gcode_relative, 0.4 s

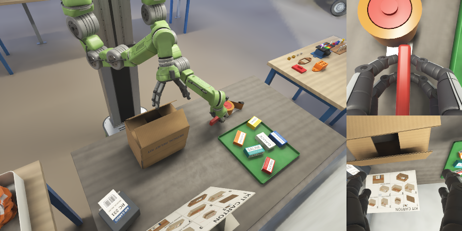R 629 -19 343, 42 -5 -91, 11 99 0, 126, tips 18 -74 146, 18 74 147, -18 74 146, -18 -74 147. L 634 354 41, -10 45 -89, 98 21 0, 15, tips 19 15 146, 18 -16 146, -18 -16 146, -18 15 145. Base. Camera 1124 -376 910, -54 41 -73, 54 84 7

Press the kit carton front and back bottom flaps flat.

T1 G91 G1 X0.0 Y3.0 Z-0.4 A5.9 B3.1 C-4.2 S113.1
T1 M100 (thumb) 0.1 11.9 0.0
T1 M100 (index) 0.0 -10.3 0.3
T1 M100 (middle) 0.0 -10.8 0.0
T1 M100 (ring) 0.0 10.0 0.1
T2 G91 G1 X13.4 Y-10.7 Z68.4 A-2.4 B-2.9 C2.8 S0.2
T2 M100 (index) 0.0 1.4 -1.5
